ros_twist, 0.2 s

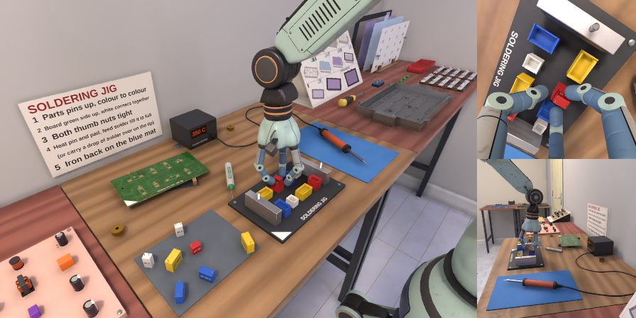R 352 36 869, -13 3 -99, 99 -9 -13, 25, tips 0 -21 147, 18 11 147, -18 10 147. Base. Camera 81 491 1269, 55 -62 -56, -76 -65 -2

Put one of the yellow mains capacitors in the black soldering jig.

twist: {linear: {x: 0.000, y: 0.000, z: 0.020}, angular: {x: 0.00, y: 0.00, z: 0.00}}
gripper: {position: 0.025}
thumb: {thumb_x: 0.000, thumb_y: 0.000, thumb_z: 0.000}
index: {index_x: 0.000, index_y: 0.000, index_z: 0.000}
middle: {middle_x: 0.000, middle_y: 0.000, middle_z: 0.000}
cmd_vel: {linear: {x: 0.000, y: 0.000}, angular: {z: 0.00}}
